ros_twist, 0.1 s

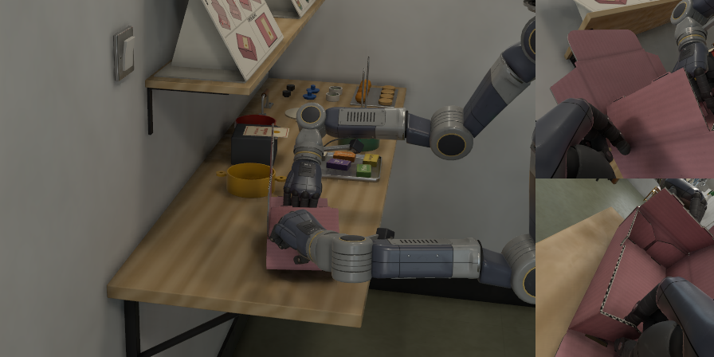R 533 -121 19, 4 15 -99, -11 98 14, 0, tips 13 45 123, 17 55 126, 6 45 63, -9 31 74, -19 33 68. L 524 103 78, 37 -55 -75, -56 51 -65, 16, tips 15 -23 125, 15 -65 123, 6 -43 75, -10 -40 66, -22 -39 60. Base. Camera 270 1589 799, 19 -91 -36, -98 -21 2

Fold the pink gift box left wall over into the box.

right_twist: {linear: {x: 0.000, y: 0.000, z: 0.000}, angular: {x: 0.00, y: 0.00, z: 0.00}}
right_gripper: {position: 0.000}
right_thumb: {thumb_x: 0.000, thumb_y: 0.000, thumb_z: 0.000}
right_index: {index_x: 0.000, index_y: 0.000, index_z: 0.000}
right_middle: {middle_x: 0.000, middle_y: 0.000, middle_z: 0.000}
right_ring: {ring_x: 0.000, ring_y: 0.000, ring_z: 0.000}
right_little: {little_x: 0.000, little_y: 0.000, little_z: 0.000}
left_twist: {linear: {x: 0.000, y: -0.015, z: -0.010}, angular: {x: 0.52, y: -0.08, z: -0.71}}
left_gripper: {position: 0.020}
left_thumb: {thumb_x: 0.000, thumb_y: 0.000, thumb_z: 0.000}
left_index: {index_x: -0.001, index_y: -0.010, index_z: 0.003}
left_middle: {middle_x: 0.000, middle_y: 0.000, middle_z: 0.000}
left_ring: {ring_x: 0.000, ring_y: 0.000, ring_z: 0.000}
left_little: {little_x: 0.000, little_y: 0.000, little_z: 0.000}
cmd_vel: {linear: {x: 0.000, y: 0.000}, angular: {z: -0.01}}
